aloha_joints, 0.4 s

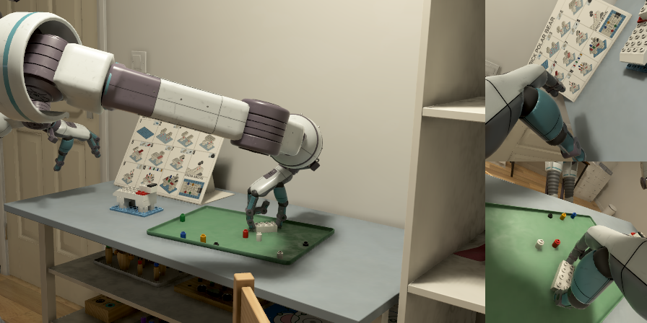R joints 83 65 -68 72 111 -96 -122, 618 -537 28, 0 0 -100, -58 82 0, 37, tips 21 18 153, 22 97 155, 8 54 91. L joints 76 52 -67 129 13 -74 40, 679 148 142, 40 26 -88, -84 48 -24, 119, tips 22 14 152, 30 -130 154, 6 -130 154. Torso joints 432. Camera -1048 -1081 567, 92 34 -20, 35 -94 3
[1.335, 0.906, -1.168, 2.254, 0.219, -1.283, 0.695, 1.00, 0.022, 0.014, 0.152, 0.030, -0.130, 0.154, 0.006, -0.130, 0.154, 1.452, 1.128, -1.193, 1.260, 1.944, -1.668, -2.121, 0.31, 0.021, 0.018, 0.153, 0.022, 0.097, 0.155, 0.008, 0.054, 0.091, 0.432]

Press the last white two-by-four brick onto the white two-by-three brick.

[1.334, 0.907, -1.168, 2.255, 0.218, -1.283, 0.696, 1.00, 0.022, 0.014, 0.152, 0.030, -0.130, 0.154, 0.006, -0.130, 0.154, 1.457, 1.136, -1.188, 1.276, 1.943, -1.674, -2.113, 0.18, 0.024, 0.050, 0.147, 0.026, 0.065, 0.148, 0.008, 0.054, 0.085, 0.432]
